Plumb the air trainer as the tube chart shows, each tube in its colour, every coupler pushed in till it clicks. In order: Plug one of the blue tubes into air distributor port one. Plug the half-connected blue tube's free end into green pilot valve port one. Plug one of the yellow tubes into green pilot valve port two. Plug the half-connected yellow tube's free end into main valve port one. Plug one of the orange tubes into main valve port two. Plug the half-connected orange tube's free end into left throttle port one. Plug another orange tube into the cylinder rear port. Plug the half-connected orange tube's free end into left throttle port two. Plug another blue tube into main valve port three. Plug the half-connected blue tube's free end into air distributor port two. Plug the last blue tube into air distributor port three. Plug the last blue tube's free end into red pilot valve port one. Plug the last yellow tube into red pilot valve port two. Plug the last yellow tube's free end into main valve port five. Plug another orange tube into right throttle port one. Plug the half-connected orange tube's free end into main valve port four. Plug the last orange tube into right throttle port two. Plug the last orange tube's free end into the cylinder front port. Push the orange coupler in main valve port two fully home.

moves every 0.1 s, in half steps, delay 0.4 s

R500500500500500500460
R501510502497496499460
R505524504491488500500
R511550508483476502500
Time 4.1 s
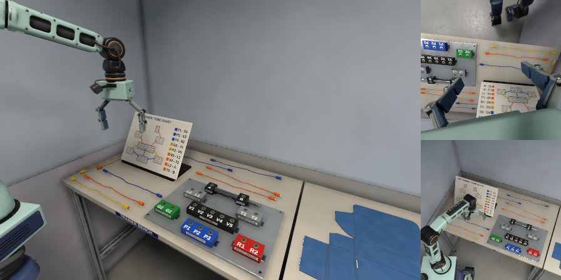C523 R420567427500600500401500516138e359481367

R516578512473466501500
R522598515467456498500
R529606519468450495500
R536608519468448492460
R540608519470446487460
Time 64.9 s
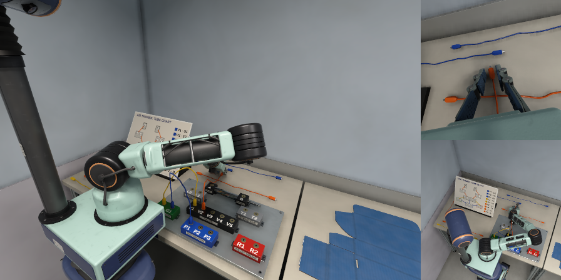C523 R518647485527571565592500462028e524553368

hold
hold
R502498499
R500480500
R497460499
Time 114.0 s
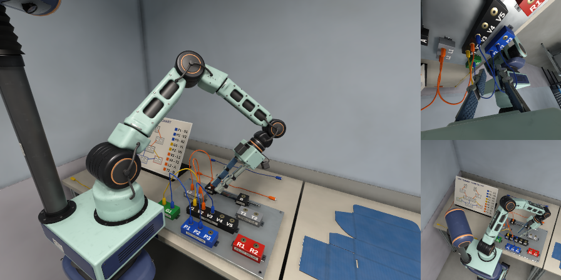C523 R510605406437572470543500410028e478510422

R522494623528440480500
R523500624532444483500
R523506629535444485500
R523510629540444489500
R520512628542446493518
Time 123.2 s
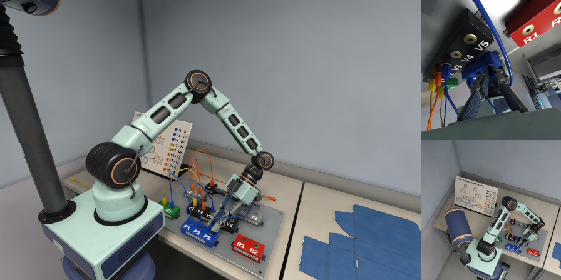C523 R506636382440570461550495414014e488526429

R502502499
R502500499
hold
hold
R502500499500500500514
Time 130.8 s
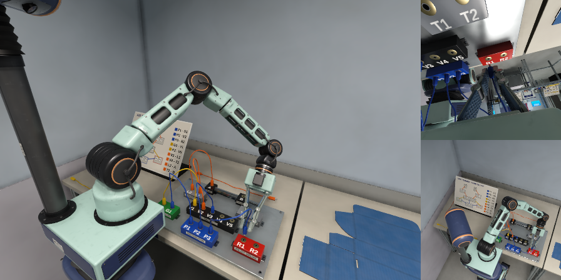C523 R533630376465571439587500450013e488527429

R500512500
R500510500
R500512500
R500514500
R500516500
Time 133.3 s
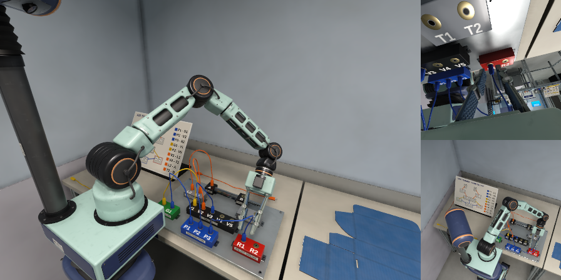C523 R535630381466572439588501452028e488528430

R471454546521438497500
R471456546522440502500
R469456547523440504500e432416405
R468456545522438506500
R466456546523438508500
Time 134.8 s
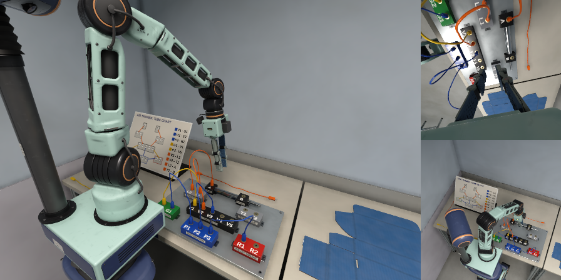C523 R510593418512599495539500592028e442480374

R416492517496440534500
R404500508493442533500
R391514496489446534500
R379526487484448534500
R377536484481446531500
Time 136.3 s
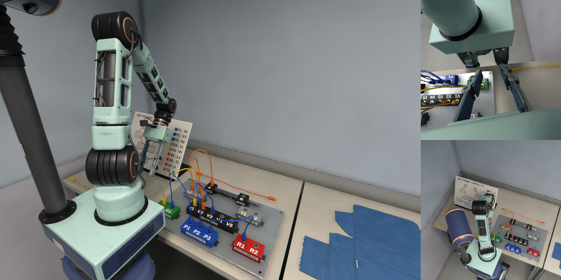C523 R435608421485576436403501524046e432489409

R440564503486438496500
R443572504488440495500
R449578503490446494500
R467564502494466497500
R485546502497484499500
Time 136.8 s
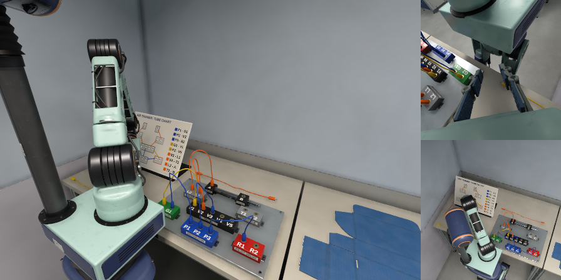C523 R418624422529564428407500463046e412505428

R496524502e483516502
R500508500503500501500
R500500500
hold
hold
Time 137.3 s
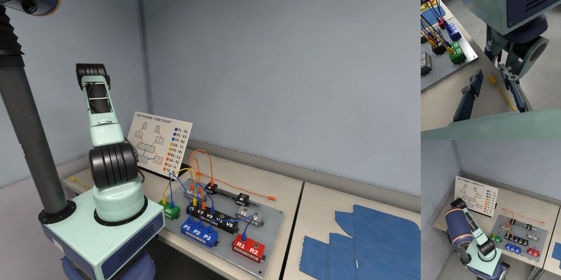C523 R410639423550558436421500438046e396520434

hold
R502504499500500500482
R504510498
R504520500
R504528500501500502500
R503530501
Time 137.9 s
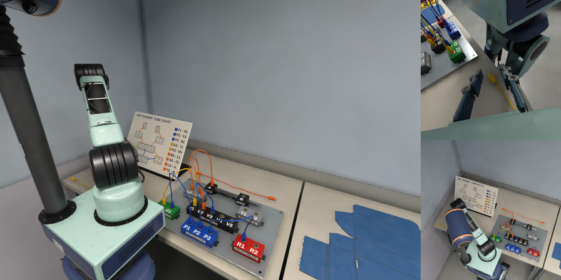C523 R410639423550559436421500438046e396520434

R502528499
R500522500
R500516500500500500479
hold
hold
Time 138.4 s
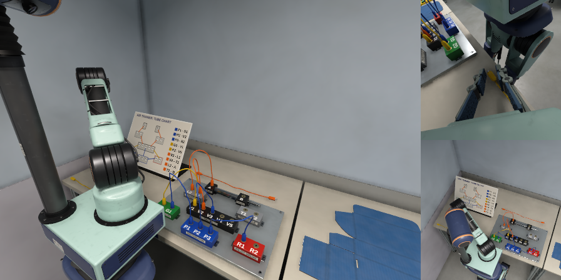C523 R411646423550559436421500438028e395525436

hold
hold
R497502499
R497498499
R497480499
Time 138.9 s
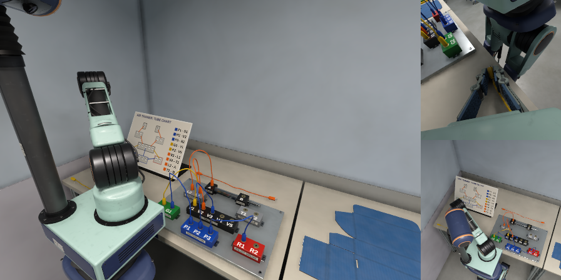C523 R411648423550559436421500438014e394526437

R502458499
R518440499504500503500
R536428499506500506500
R561422498509502509500
R580420497512502509500
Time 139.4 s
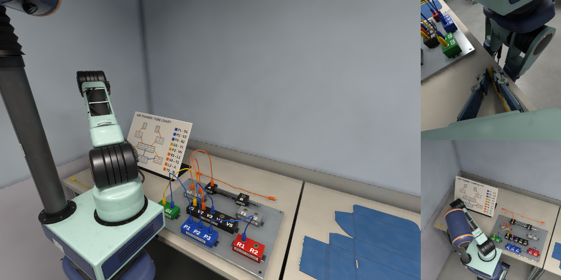C523 R411645423550559436421500438014e396523435

R591420495515502510500
R591422495515500510500
R591422495515500510500
R592422497516500512500
R597422497516500512500
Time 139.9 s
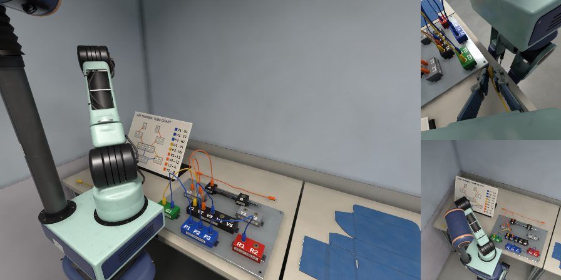C523 R426625422544569442421499439014e413498419

R602422494516500509500
R610428492516500509500
R615434489515500510500
R622444485512500509500
R623456482510500506500
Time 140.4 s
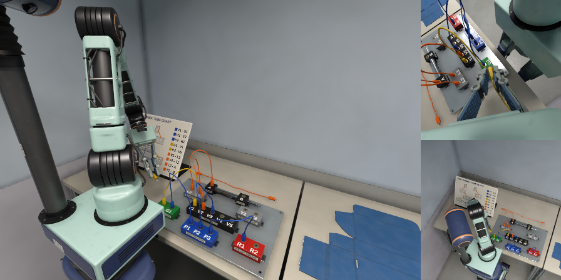C523 R451604421533582454420499440014e433482388

R626468480509502504500
R631478476508502502500
R631490473505500502500
R630500471504498500500
R634508469504500498500
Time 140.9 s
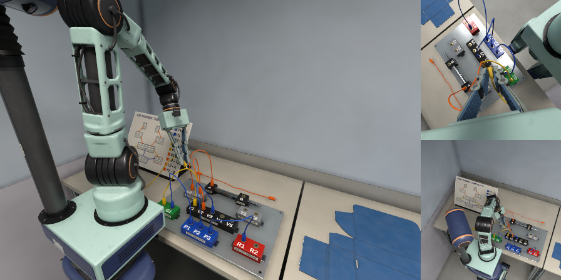C523 R483589416524591466419499441014e439480370

R631516469
R629524465e540518590
R628532463
R628536463
R626542463497500495500
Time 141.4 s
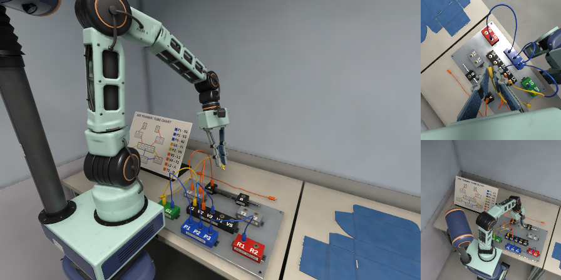C523 R518588408520593470419499442014e445481383

R623546462
R620550461
R620552457
R617552456501500497500
R611556452505502502500
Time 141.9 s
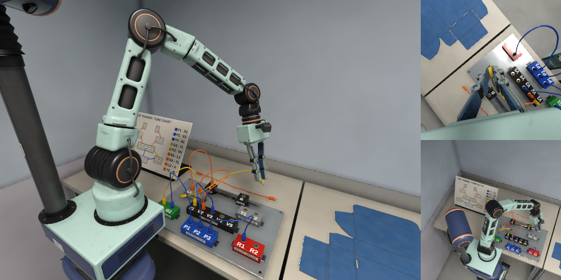C523 R552598397520593469418499443014e465491403

R598558450512502505500
R572554444519502510500
R541546446527502515500e570540429
R491536450537502521500e546516413
R442524457545504528500e523494401
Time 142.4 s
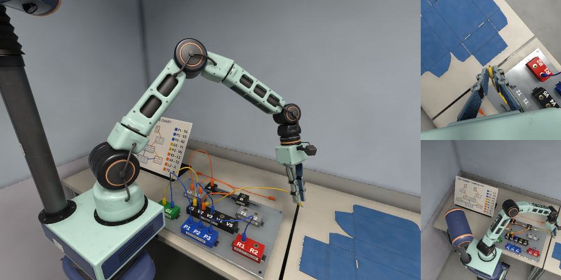C523 R582612384518594471417498444014e493508402

R403508465550504529500e499476400
R377500472552504533500
R367502478552504533500
R369508479551504534500
R385522481546502529500
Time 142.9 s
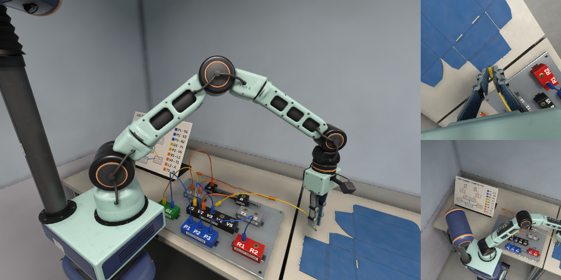C523 R581621370499600501416499446014e503510379

R407534485539502524500
R441536492523502517500
R473530497509500509500
R494516501
R498506501
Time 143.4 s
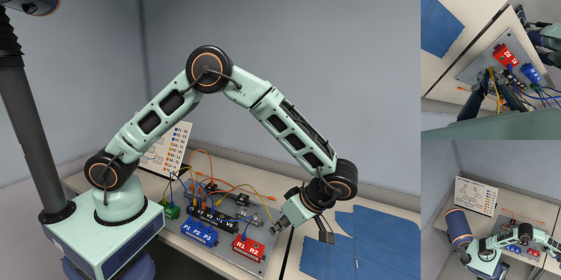C523 R548623364475586544414501449014e502510357

R500500500500500500500
hold
R500500500
R500502500
R497510504502500504500
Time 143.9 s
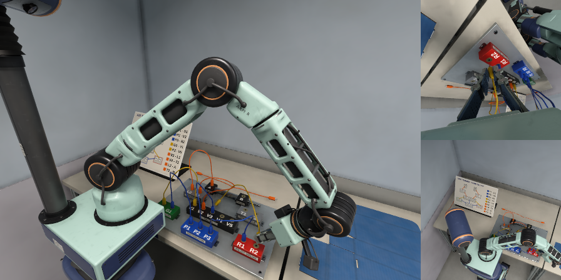C523 R542628363470581551414500450014e503512355

R496518505501500506500
R497522504
R501520502
R500516500
R500512500
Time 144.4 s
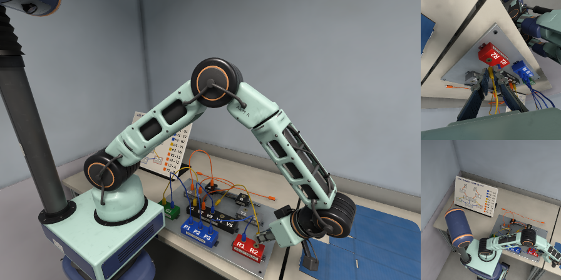C523 R542630364469580551414499450014e505514354

R500510500
R500510500
R500514500
R500518500
R500522500
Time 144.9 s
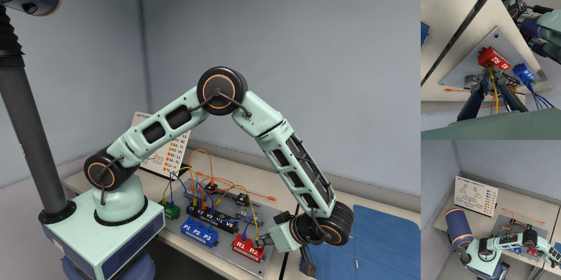C523 R542634364468580551414498450014e507517354

R500524500e510510506
Re507508508
hold
R498508501
R498500501
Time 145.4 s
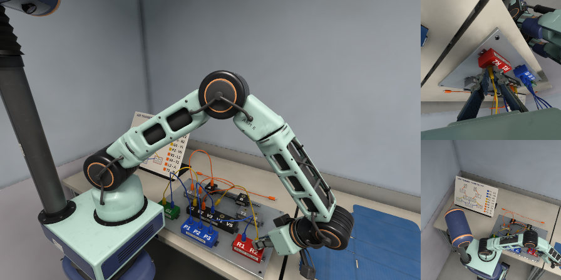C523 R542637364468579552414498450014e508519353

hold
hold
R500500500500500500514
hold
hold
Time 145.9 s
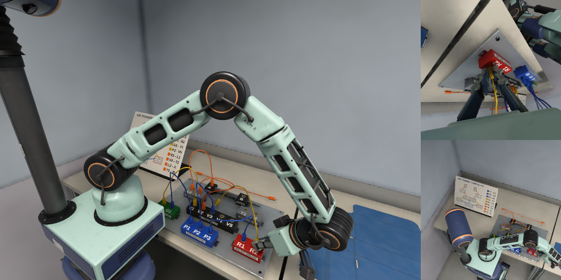C523 R542637364468580551413498450013e508518354

hold
R501498497
R504484491
R509468484
R517450477500502500500
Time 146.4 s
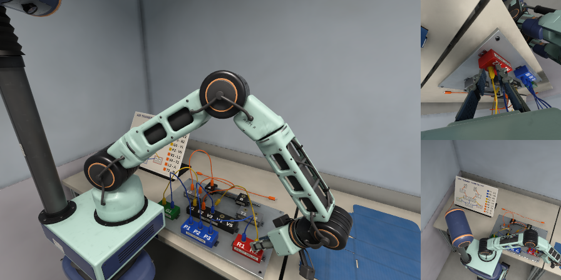C523 R542637364468580551413498450028e508518354

R526436481500508500500
R535428513500526500500
R541424550497548499500
R541428574495558498500
R535434584494562497500
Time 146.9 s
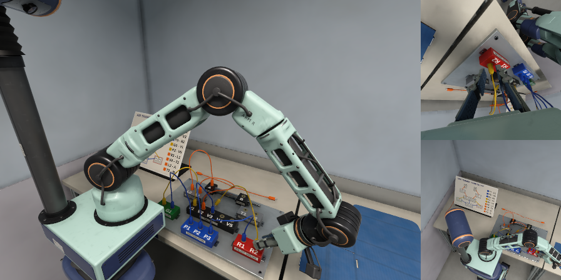C523 R544628360469580552413498451028e505515353

R514442584490562499500
R490448577484556500500
R469454568479550503500
R453462560478544505500
R445470553477538508500
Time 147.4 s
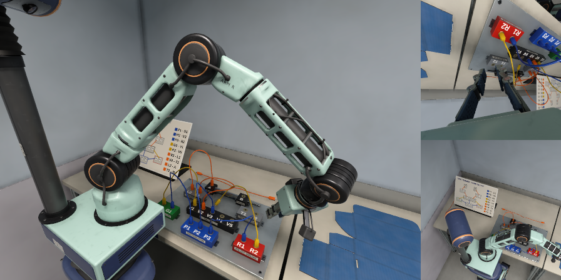C523 R554609376497583556400498497028e488497364

R443478545477532508500
R444482540480528509500
R445486537482526512500
R445492537484528513500
R447498536484530513500
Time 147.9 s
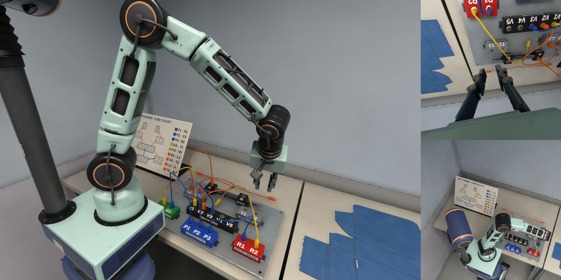C523 R543599393514593535408499540028e459483374

R447504536486534512500
R449512540488540511500
R450522541491546512500
R451534543492550511500
R459548541495556507500
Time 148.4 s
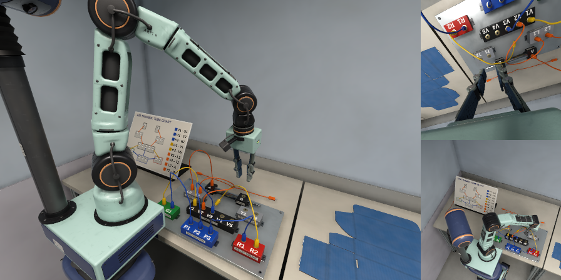C523 R528596404511598515423499563028e448481375

R464558538498560505500
R467572539499564503500
R469582540501564502500
R472592536501558502500
R479592528502550499500
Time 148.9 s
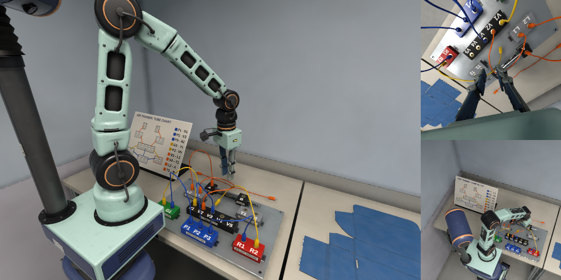C523 R516605415507600503459500591028e451482381

R486574517502532499500
R495548507502514499500
R499522503502504499500
hold
hold
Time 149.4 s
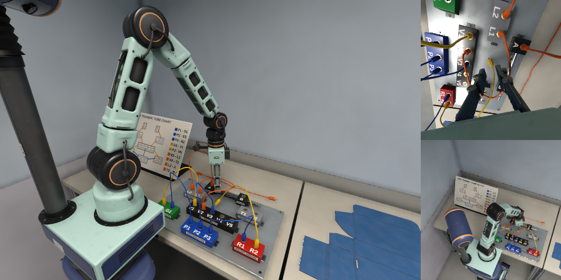C523 R509629424506600498511501599028e461488398

hold
R501502497500508500500
R503508496500516500500
R503518496500522500500
R504526495502524499500
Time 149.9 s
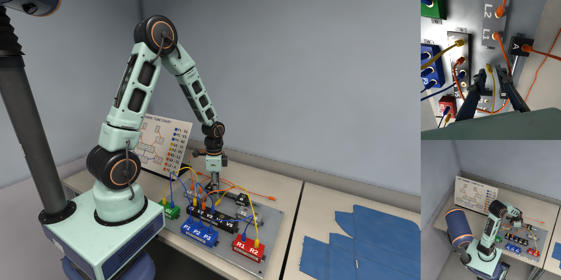C523 R508633424507600499514500599028e463489399

R503530496502518499500
R501530497500510500500
R500524500
R500516500500500500479
hold
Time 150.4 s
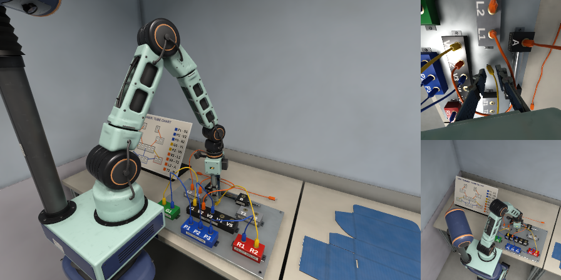C523 R509637423507600498531500595028e466492404

hold
R500500500
hold
hold
R500498500
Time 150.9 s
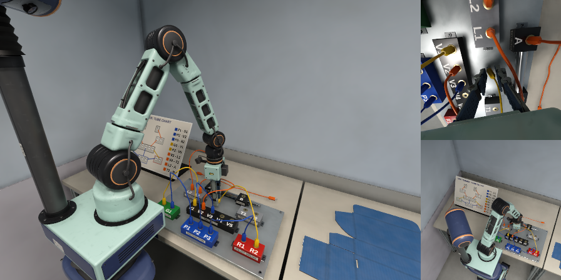C523 R509642423507600498533500594016e468494406

R500482500
R500460500500502500500
R500428496499514498500
R497404490497528495500
R494396485496544493500
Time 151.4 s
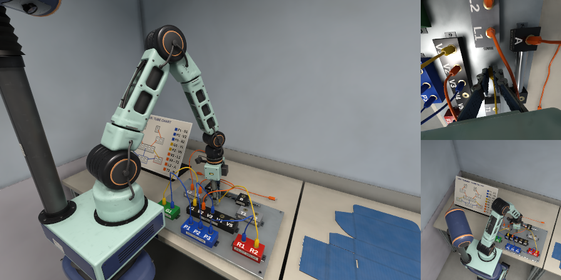C523 R509641423507600498533500594012e467493405

R494396481493556492500
R495396478492562493500
R495398478489564492500
R497404481487566493500
R500414484484566493500
